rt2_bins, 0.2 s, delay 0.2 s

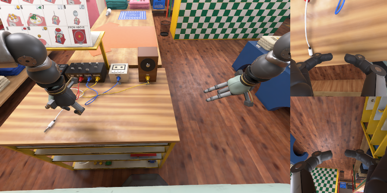R 503 -416 100, 31 -12 -94, 1 99 -12, 25, tips 0 -22 128, 23 102 129, 0 20 131, -23 102 129. L 431 318 89, 4 12 -99, -30 -94 -12, 24, tips 0 21 129, 23 -102 129, 0 -20 130, -23 -103 129. Base. Camera 131 -2 541, 64 -1 -77, -2 -100 0

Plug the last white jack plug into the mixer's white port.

0 128 128 128 128 128 128 205 128 128 128 128 128 128 128 128 128 128 128 128 127 127 124 130 134 113 208 128 128 128 128 128 128 128 128 128 128 128 128 128 128 128
